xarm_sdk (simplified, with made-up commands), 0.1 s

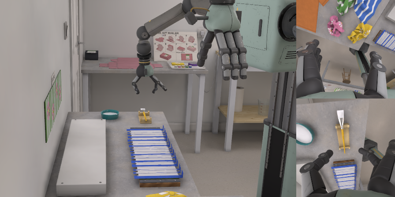R 242 -696 155, -6 4 -100, -95 30 7, 66, tips 0 -42 141, 23 102 129, 0 41 143, -23 103 129. L 547 422 528, 0 0 -100, 0 -100 0, 126, tips 0 76 145, 23 -74 147, 0 -74 147, -23 -74 147. Base. Camera 1093 1246 720, -39 -88 -27, -92 40 3
right.set_servo_cartesian([241.9, -695.9, 155.1, 176.2, 1.4, -107.8])
right.set_gripper_position(445)
right.move_thumb(0.0, -42.3, 140.7)
right.move_index(23.0, 102.4, 129.2)
right.move_middle(0.0, 41.4, 143.0)
right.move_ring(-23.0, 102.5, 128.9)
left.set_servo_cartesian([547.4, 422.2, 528.0, -180.0, 0.1, -0.1])
left.set_gripper_position(850)
left.move_thumb(0.0, 75.7, 144.9)
left.move_index(23.0, -74.1, 146.5)
left.move_middle(0.0, -74.1, 146.5)
left.move_ring(-23.0, -74.1, 146.5)
base.move(0.0, 0.0, 0.0)

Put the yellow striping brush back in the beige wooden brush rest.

finish()
